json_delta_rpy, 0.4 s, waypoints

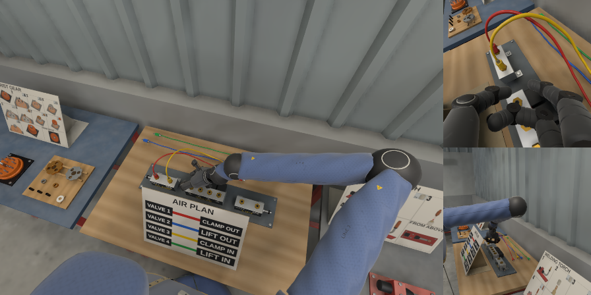R 563 163 110, 8 62 -78, 88 -41 -23, 1, tips 0 -21 170, 15 30 178, -15 -25 119. Base. Camera 195 -135 1063, 52 19 -84, 33 -94 -1

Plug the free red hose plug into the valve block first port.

{"arm": {"position": {"x": 43.2, "y": -71.0, "z": 1.6}, "rotation": {"roll": -29.7, "pitch": 1.0, "yaw": -9.1}, "thumb": {"thumb_x": 0.0, "thumb_y": 0.4, "thumb_z": -0.5}, "index": {"index_x": 0.0, "index_y": 0.4, "index_z": -0.1}, "middle": {"middle_x": 0.0, "middle_y": -0.1, "middle_z": -0.1}}, "base": {"forward": 0.0, "left": 0.0, "turn_left": -0.1}}
